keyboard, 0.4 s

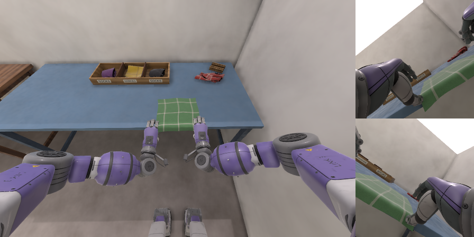R 101 563 356, 0 67 74, 0 -74 67, 55, tips 15 12 124, 21 80 125, 4 82 125, -12 81 121. L -116 563 341, 1 62 79, 0 79 -62, 48, tips 15 -15 124, 21 -78 125, 4 -78 125, -13 -79 121. Base. Head 0 54. Camera 601, 0 81 59, 100 0 0

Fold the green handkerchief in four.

R> d10 f32 s5 i13 x3 thumb 0 -1 0 index 0 2 0 middle 0 1 0 ring 0 2 0 L> d5 f32 w6 i10 z4 thumb 0 1 0 index 0 -1 0 middle 0 -2 0 ring 0 -2 0
